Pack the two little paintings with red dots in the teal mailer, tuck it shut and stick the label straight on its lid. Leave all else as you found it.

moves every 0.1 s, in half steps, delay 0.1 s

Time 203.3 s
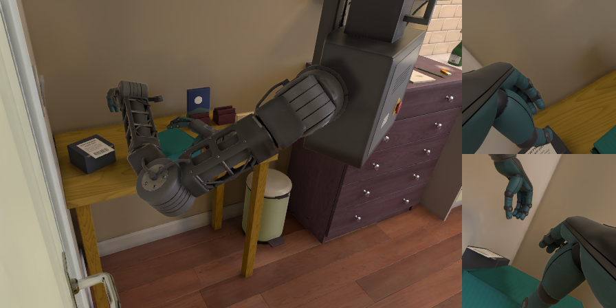C531 R460654520420558515448420530096t515491624i521602625m504602625r487602622e588638557 L414630518478591535548541422031t515476624i521430625m504430625r487429622e469613400

R499500502
R495500507498500499500
R490498510496500495500
R485498514495500489500
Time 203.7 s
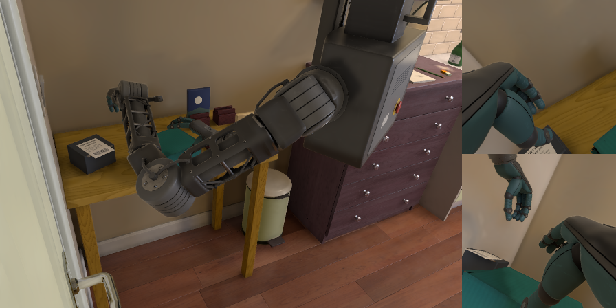C531 R459654520419556515449419530096t515491624i521602625m504602625r487602622e588638557 L414630518478591535548541422031t515476624i521430625m504430625r487429622e469613400

R481496516494500488500
R477496518492500487500
R476496520492500487500e479484512
R478498521491500484500
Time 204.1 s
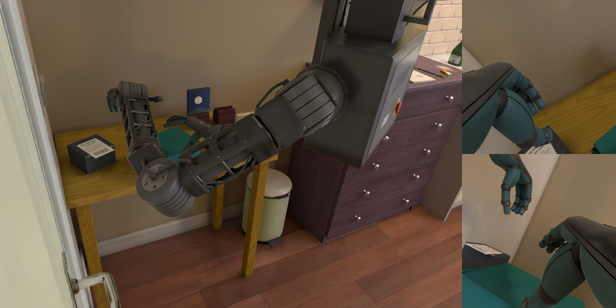C531 R456654524424564512443425533096t515491624i521602625m504602625r487602622e585636558 L414630518478591535548541422031t515476624i521430625m504430625r487429622e469613400

R478502521491500484500
R479504520493500485500t499501500
R481504521494500488500
R480506522495502489500t496506502
